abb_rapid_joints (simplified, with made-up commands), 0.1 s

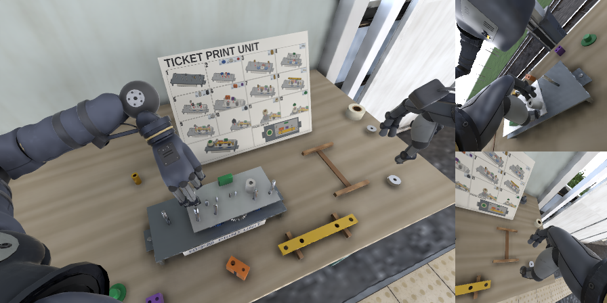R joints 86 58 -69 123 68 -83 53, 510 -200 1052, 0 0 -100, 98 18 0, 54, tips 15 12 124, 24 81 125, 6 81 125, -10 40 66, -21 39 59. L joints 42 62 -44 122 117 -86 -88, 339 183 935, 6 -25 -97, 72 68 -13, 27, tips 15 -24 125, 23 -66 126, 6 -66 125, -10 -42 58, -22 -41 53. Torso joints 670. Base. Head 18 50. Camera 135 24 1378, 60 20 -77, 31 -95 0
T_ROB_R: MoveAbsJ [85.9,58.5,-69.3,123.5,67.6,-83.2,53.2], v10, fine, tool0;
T_ROB_R: g_MoveTo 54.1;
T_ROB_R: Set_thumb [14.7,12.1,124.2];
T_ROB_R: Set_index [23.7,81.2,125.4];
T_ROB_R: Set_middle [6.1,81.2,124.9];
T_ROB_R: Set_ring [-10.1,40.1,66.0];
T_ROB_R: Set_little [-21.1,39.5,59.4];
T_ROB_L: MoveAbsJ [41.8,62.3,-43.7,122.2,116.8,-86.2,-88.1], v10, fine, tool0;
T_ROB_L: g_MoveTo 26.9;
T_ROB_L: Set_thumb [15.0,-24.2,124.7];
T_ROB_L: Set_index [23.4,-66.0,125.6];
T_ROB_L: Set_middle [5.6,-66.4,125.1];
T_ROB_L: Set_ring [-10.0,-41.7,58.1];
T_ROB_L: Set_little [-22.1,-40.7,52.8];
Set_torso [670.2];
Set_base [0.0,0.0,0.0];
Set_head [17.9,50.0];

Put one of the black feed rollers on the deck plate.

T_ROB_R: g_MoveTo 53.9;
T_ROB_R: Set_thumb [14.7,12.2,124.2];
T_ROB_R: Set_index [23.7,81.4,125.4];
T_ROB_R: Set_middle [6.1,81.4,124.9];
T_ROB_R: Set_ring [-10.2,40.3,65.2];
T_ROB_R: Set_little [-20.8,39.5,59.6];
T_ROB_L: MoveAbsJ [41.9,62.4,-43.7,122.2,116.9,-86.2,-88.1], v10, fine, tool0;
T_ROB_L: g_MoveTo 29.2;
T_ROB_L: Set_thumb [15.1,-24.5,124.7];
T_ROB_L: Set_index [23.3,-68.7,125.6];
T_ROB_L: Set_middle [6.1,-69.1,125.1];
T_ROB_L: Set_ring [-10.0,-40.9,62.8];
T_ROB_L: Set_little [-21.1,-39.9,57.0];
